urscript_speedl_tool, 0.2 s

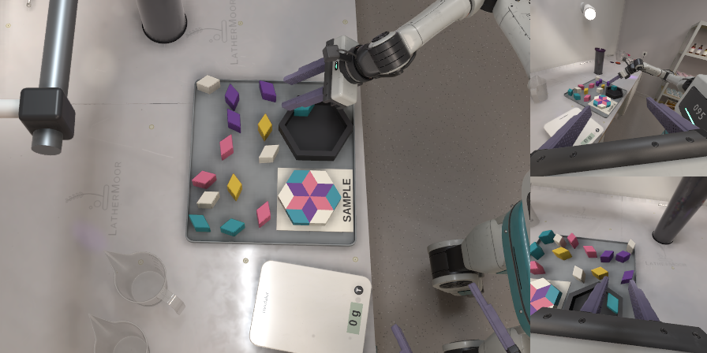R 55 1430 665, -66 75 5, 8 1 100, 46. L 277 1229 186, -30 36 88, 84 -33 42, 128. Camera 2414, 0 95 32, 100 0 0

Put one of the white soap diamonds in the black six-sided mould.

speedl(in_tool([0.172, 0.043, 0.137, -0.27, 0.00, 0.33]), a=5) # right
rq_move(163) # right
speedl(in_tool([0.000, 0.000, 0.000, 0.00, 0.00, 0.00]), a=5) # left
rq_move(0) # left
